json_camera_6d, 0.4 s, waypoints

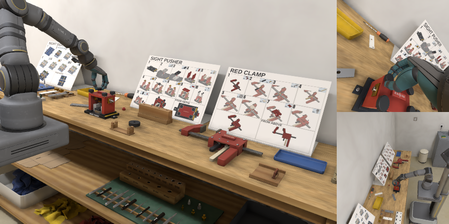R -331 -117 1379, -9 95 29, 76 -12 63, 17, tips 13 25 104, 20 55 105, 6 54 105. Base. Camera 422, 7 -96 -28
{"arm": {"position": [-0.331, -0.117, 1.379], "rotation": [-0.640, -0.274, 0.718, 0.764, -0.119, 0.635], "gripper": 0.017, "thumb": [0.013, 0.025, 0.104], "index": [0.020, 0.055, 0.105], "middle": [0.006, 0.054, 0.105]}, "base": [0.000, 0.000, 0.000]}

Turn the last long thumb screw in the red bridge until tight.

{"arm": {"position": [-0.330, -0.119, 1.380], "rotation": [0.207, -0.274, 0.939, 0.976, 0.128, -0.178], "gripper": 0.002, "thumb": [0.014, 0.043, 0.098], "index": [0.019, 0.048, 0.103], "middle": [0.005, 0.045, 0.102]}, "base": [0.000, 0.000, 0.000]}
